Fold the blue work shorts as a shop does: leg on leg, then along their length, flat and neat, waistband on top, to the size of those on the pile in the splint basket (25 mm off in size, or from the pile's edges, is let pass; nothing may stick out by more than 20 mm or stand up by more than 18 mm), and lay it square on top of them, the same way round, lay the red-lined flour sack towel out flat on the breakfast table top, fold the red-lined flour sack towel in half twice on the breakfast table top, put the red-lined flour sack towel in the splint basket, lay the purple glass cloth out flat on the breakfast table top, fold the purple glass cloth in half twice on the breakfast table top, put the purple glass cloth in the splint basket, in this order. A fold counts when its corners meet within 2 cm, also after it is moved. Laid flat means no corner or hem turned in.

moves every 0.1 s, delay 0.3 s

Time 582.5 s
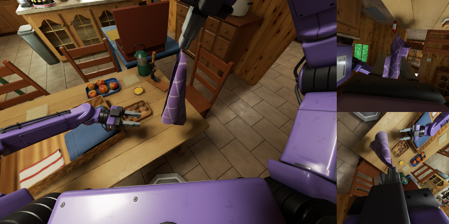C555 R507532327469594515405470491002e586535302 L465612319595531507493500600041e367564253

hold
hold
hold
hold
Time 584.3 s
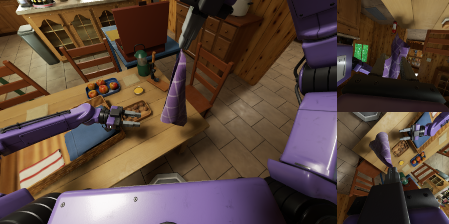C555 R507532327469594515405470491002e586535302 L465612319595531507493500600041e367564253

hold
hold
hold
hold
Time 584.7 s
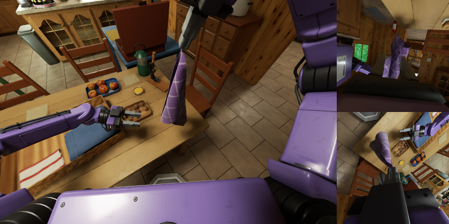C555 R507532327469594515405470491002e586535302 L465612319595531507493500600041e367564253

hold
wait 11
L506501501500498500500
L511502502500495500500
L518504503500492500500
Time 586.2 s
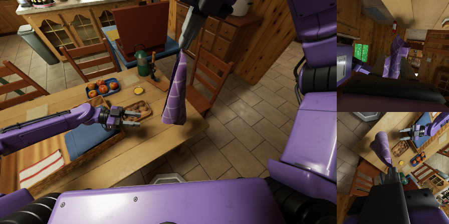C555 R507532327469594515405470491002e586535302 L465612319595531507493500600041e367564253

L521505504500490500500
L524506505500489500500
L524506505500489500500
L519505504500490500500
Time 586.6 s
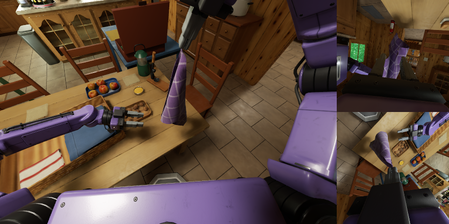C555 R507532327469594515405470491002e586535302 L469613320594531512487500599041e367564254

L513504502500493500500
L507502501500496500500
hold
hold
